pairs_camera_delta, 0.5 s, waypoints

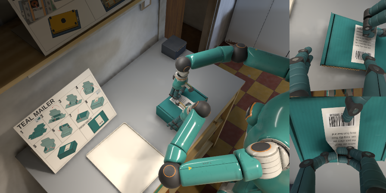R 178 -5 1363, 1 60 80, -72 56 -41, 0, tips 0 -7 130, 12 5 131, -12 5 131. L 172 95 1285, -27 18 95, 63 -71 31, 126, tips 0 72 146, 12 -73 147, -12 -73 147. Base. Camera 2008, -1 -60 -80

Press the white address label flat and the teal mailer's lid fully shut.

R: position x=+0 y=+0 z=+0 rotation rx=+0.1 ry=+0.1 rz=+0.1 thumb thumb_x=+0 thumb_y=+15 thumb_z=-12 index index_x=+0 index_y=-12 index_z=-8 middle middle_x=+0 middle_y=-12 middle_z=-7 | L: position x=-9 y=+21 z=+13 rotation rx=-0.3 ry=-0.2 rz=+0.1 thumb thumb_x=+0 thumb_y=+1 thumb_z=-1 index index_x=+0 index_y=+0 index_z=+0 middle middle_x=+0 middle_y=+0 middle_z=+0 | base forward=+0 left=+0 turn_left=+0.0
